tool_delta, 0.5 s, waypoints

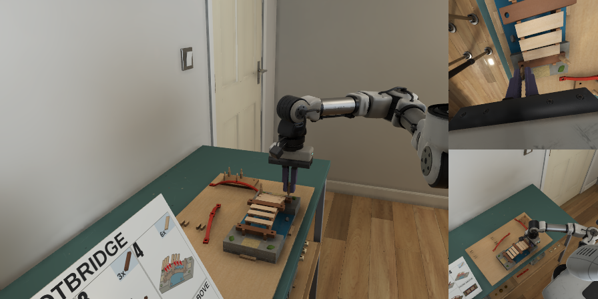R 171 438 863, 0 100 0, -92 0 40, 9. Base. Camera 529, -1 35 94, 100 3 0

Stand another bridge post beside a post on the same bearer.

R500499506500500500498
